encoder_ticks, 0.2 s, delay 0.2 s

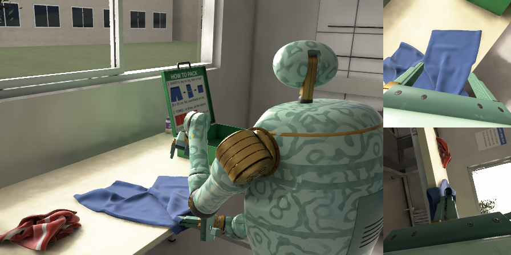R joints 4 -1 -46 86 50 10 -146, 429 120 21, 78 62 -1, 1 0 100, 3. L joints 45 -12 -27 98 51 -130 28, 554 -9 182, 50 -23 -83, -71 -66 -24, 108. Torso joints 332. Base. Camera -466 870 684, 72 -64 -27, -65 -76 3
2098,2037,1529,3023,2611,2164,383,3,2555,1911,1743,3167,2630,571,2370,108,332,0,0,2048

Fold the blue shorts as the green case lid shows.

2134,2037,1464,2991,2640,2179,377,0,2555,1911,1742,3166,2629,574,2370,108,333,5,-1,2001
